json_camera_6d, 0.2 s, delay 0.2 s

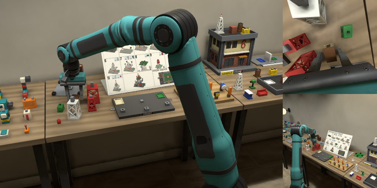R -311 16 1372, 0 88 48, -100 3 -6, 50. Camera 707, 0 -88 -48
{"arm": {"position": [-0.311, 0.016, 1.372], "rotation": [0.066, 0.477, -0.876, -0.998, 0.034, -0.057], "gripper": 0.050}}

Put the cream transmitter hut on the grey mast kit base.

{"arm": {"position": [-0.311, 0.017, 1.372], "rotation": [0.066, 0.477, -0.876, -0.998, 0.034, -0.057], "gripper": 0.022}}
